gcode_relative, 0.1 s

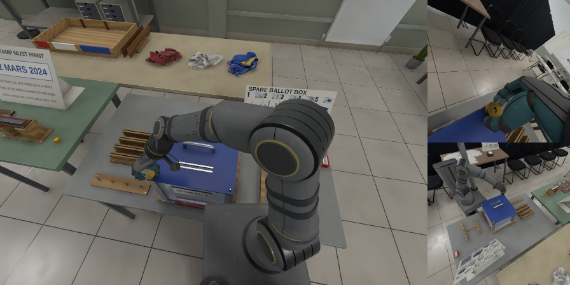R 253 371 265, 0 0 -100, -29 96 0, 31, tips 13 17 104, 17 61 105, 4 61 105. Base. Head 0 56. Camera 10 159 819, 56 0 -83, 0 -100 0

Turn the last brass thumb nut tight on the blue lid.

G91 G1 X0.2 Y-0.3 Z-0.5 A-0.1 B-0.3 C11.1 S31.2
